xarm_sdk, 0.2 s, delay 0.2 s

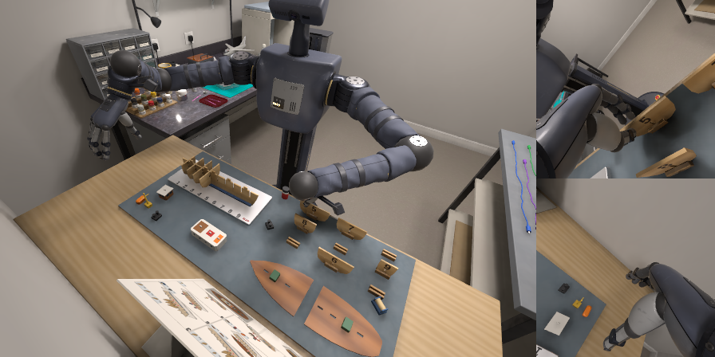R 618 -304 234, 0 0 -100, 100 0 0, 96, tips 15 -12 123, 21 106 124, 4 106 125, -13 107 122, -28 104 102. L 396 229 72, -14 -15 -98, 98 -15 -12, 12, tips 15 -33 124, 24 -60 125, 6 -61 125, -10 -40 66, -21 -39 60. Base. Camera 963 327 671, -67 -30 -67, -45 89 6
right.set_servo_cartesian([617.7, -304.2, 234.3, -180.0, 0.0, 90.0])
right.set_gripper_position(850)
right.move_thumb(15.0, -12.1, 123.1)
right.move_index(21.1, 105.7, 124.2)
right.move_middle(3.9, 106.3, 125.3)
right.move_ring(-12.5, 106.7, 121.6)
right.move_little(-28.2, 104.4, 102.2)
left.set_servo_cartesian([395.5, 229.0, 71.8, -172.9, 9.9, 82.7])
left.set_gripper_position(110)
left.move_thumb(14.9, -33.1, 124.2)
left.move_index(24.2, -60.4, 125.3)
left.move_middle(6.2, -60.6, 124.9)
left.move_ring(-9.8, -40.3, 66.3)
left.move_little(-20.9, -39.2, 59.8)
base.move(0.0, 0.0, 0.0)

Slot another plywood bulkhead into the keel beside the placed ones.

right.set_servo_cartesian([617.8, -304.0, 234.4, -180.0, 0.0, 90.0])
right.move_thumb(14.9, -12.0, 123.1)
left.set_servo_cartesian([395.4, 228.6, 61.5, -173.0, 9.9, 82.7])
left.set_gripper_position(113)
left.move_thumb(14.8, -32.9, 124.3)
left.move_index(24.3, -60.5, 125.3)
left.move_middle(6.2, -60.7, 124.9)
left.move_ring(-9.9, -40.4, 65.7)
left.move_little(-20.6, -39.2, 60.0)
